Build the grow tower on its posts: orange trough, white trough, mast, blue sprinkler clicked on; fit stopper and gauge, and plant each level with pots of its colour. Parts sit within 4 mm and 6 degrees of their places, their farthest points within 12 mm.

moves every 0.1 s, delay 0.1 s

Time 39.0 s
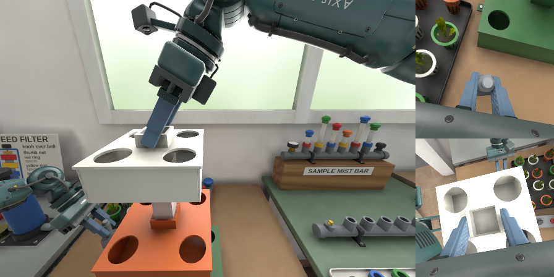C519 R476517308450586500500500600047e572494290 L425599329557582498499498400020e367545260 E500520

hold
hold
L500501501
hold
L500501500
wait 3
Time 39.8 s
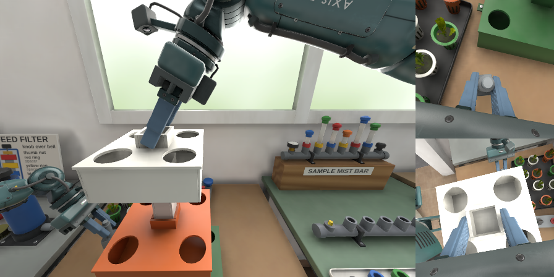C519 R476517308450586500500500600047e572494290 L425600329557582498499499400020e367545260 E500520

R500501500500499499521 L503489498
R500500501 L506476496500501500500
R500499500500500500500 L509463494500502500500
L512454492500502500500
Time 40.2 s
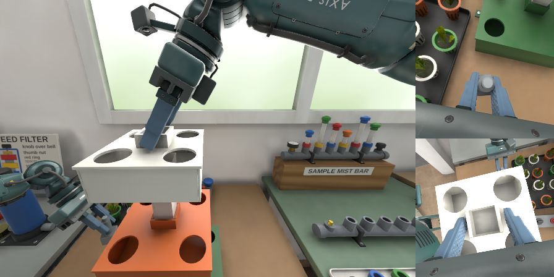C519 R476517308450587499499500600063e571494290 L427593328557582498498499400020e367544260 E500520

L513449491500502500500
R500499500 L513448490500503500500e502486503
R503495502500501500500 L513447490500503500500e503484505
R506489503500502500500 L513447490500503500500e505483508
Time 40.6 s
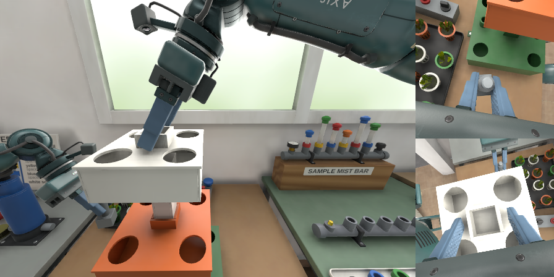C519 R476517308450587500499500600068e571494290 L432571324556583496494499400020e367540260 E500520

R509484509500504501500 L513447490499503500500
R510482516500507501500 L512448491499503499500
R510484529500510501500 L512447491500502499500
R510490541500512501500e496498500 L511447490500503500500
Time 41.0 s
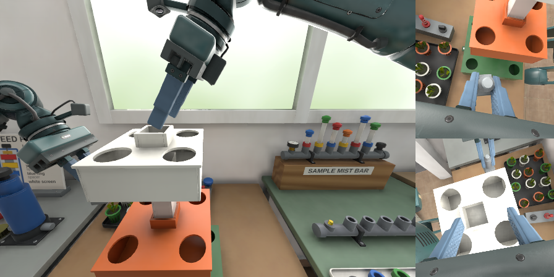C519 R480509313449586504508500600068e572493288 L437547320556583493490498400020e370532264 E500520

R510502549500513502500e497503504 L512448490500503500500
R508514551501513502500e498508508 L514448491500503500500
R507524549501512501500 L516449491500504500500
R506530546501512501500 L519450490500504500500
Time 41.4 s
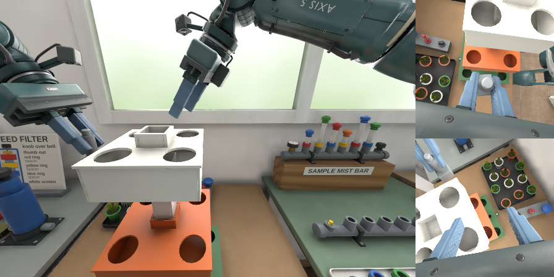C519 R484512334449585514526500596068e571494290 L443524316555583491486499401020e375523270 E500520

R506535543501512501500 L525453490500504500500e523470513
R506538540501512501500 L531456489500504500500
R505541536501511502500 L538465489500504500500
R504543534501511502497 L544475490500504499500
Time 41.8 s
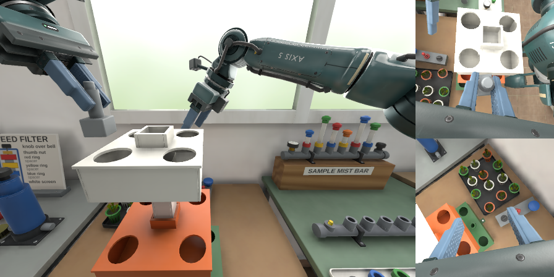C519 R486528353451584523543500590068e570501295 L455504311554583488480499402020e385510276 E500520

R504544532501511501500 L546486492500503499500
R503545530501511500500 L544495492500503500500e522486509
R504546528501511501500 L534501494500503500500e516490506
R505546528501510501500 L524503496
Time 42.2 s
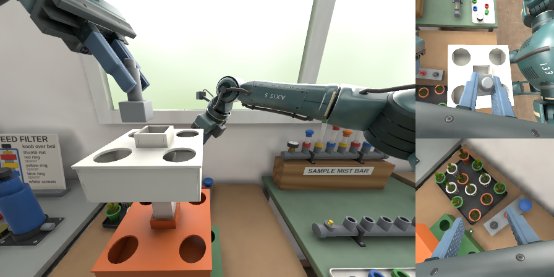C519 R488548366454583532557500582065e570509300 L474499308553583485475499403020e397502281 E500520

R506547529500509501500e493517509 L512502499
R506546529500509500500e490518509
R507544529501509500500
R509544530501509500500
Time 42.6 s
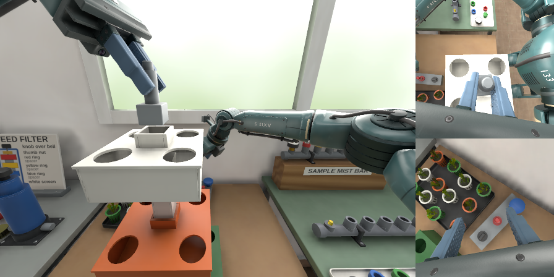C519 R491569379459583538568500573065e567517304 L479499307553583485474499403020e400500283 E500520

R510544531501508500500 L500500500
R510543531501508500500
R510540529500507501500
R509535526500506501500
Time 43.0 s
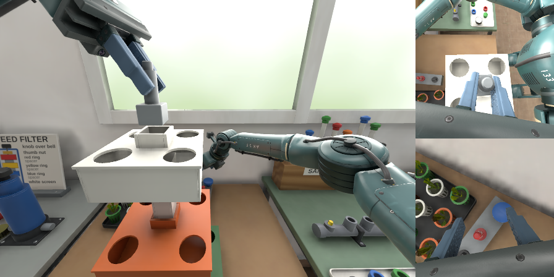C519 R495588392464582544577500564065e561529309 L479499307553583485474499403020e400500283 E500520

R507527520501505500500
R505518514501503500500
R503509507
R501503502500501500500
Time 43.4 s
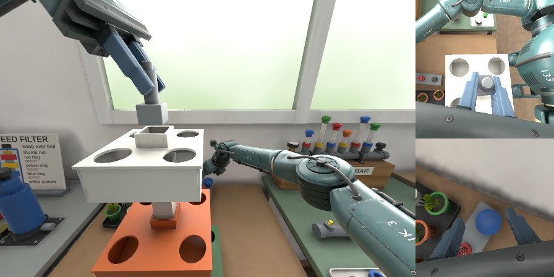C519 R498599400466582546580500559065e554541311 L479499307553583485474499403020e400500283 E500520

hold
R500499500
hold
hold
R500506500 L500506500
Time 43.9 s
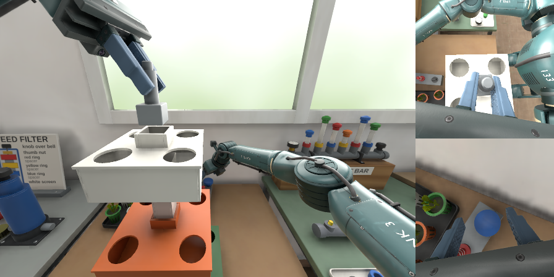C519 R498599400466582546581500559065e554541311 L479499307553583485474499403020e399500283 E500520

R500513500 L500512500
R500518500 L500514500
R500518500 L500513500
R500516500 L500513500
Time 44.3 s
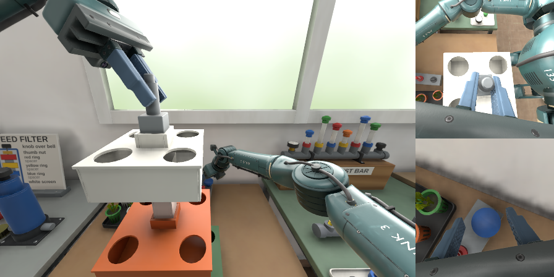C519 R498604400466582546581500559065e553544311 L479504307554583485474499403020e398503283 E500520

R500512500500500500460 L500515500
R500506500500500500460 L501514500
R500502500500500500460 L501512500
R500500500500500500460 L502511500500500502500
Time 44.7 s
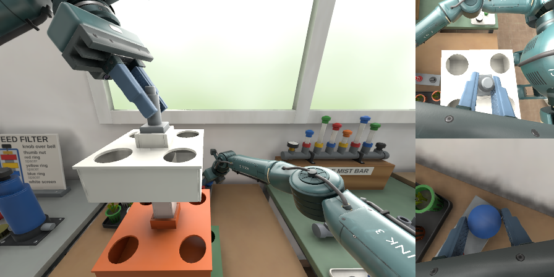C519 R498609400466582546581500559048e552547311 L479508307554583485474499403020e395505283 E500520

R500500500500500500490 L502512500
R500500501500500500490 L502513501
R500499501500500500490
R499494501
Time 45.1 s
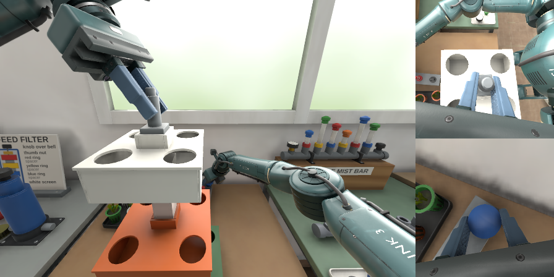C519 R498608400466582547581500559046e552547311 L479508307554583486475500403020e395505283 E500520

R500488501 L502512502
R500483501 L501508502
R500480501 L500503502499501501500
R500482500 L500502501
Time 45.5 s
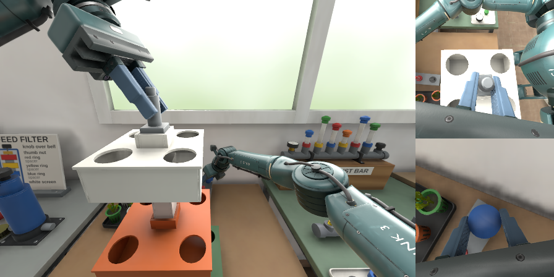C519 R498602400466582547581500559046e553544311 L479508307554583485475499403020e395505283 E500520

R500486500 L500502500
R500492500
hold
hold
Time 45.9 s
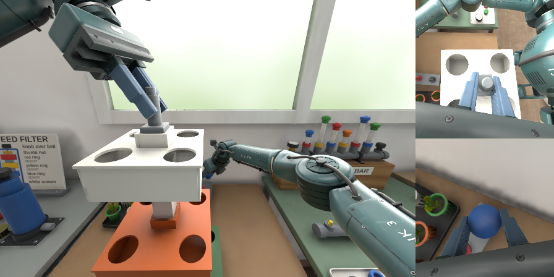C519 R498597400466582546581500559046e554541311 L479508307554583485474499403020e396505283 E500520

R499492494500499500500 L500502500500500500526
R497483486500497500500 L500501500
R495472479500496500500
R493465474500495500500
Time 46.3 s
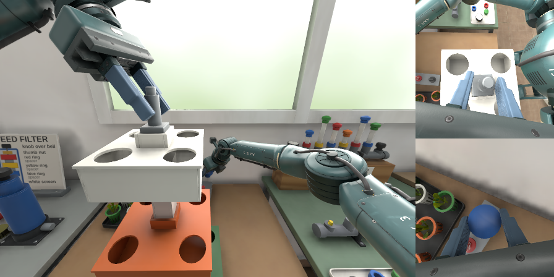C519 R497592396465582546579500561046e558537310 L479508307554583485474499403039e395505283 E500520

R492460470499495500500e518465491
R492459469499494500500e515465489 L499500500
R492458469500494500500e514470489 L497499501500499500500
R492459469500494500500e513474488 L492498502500497500500
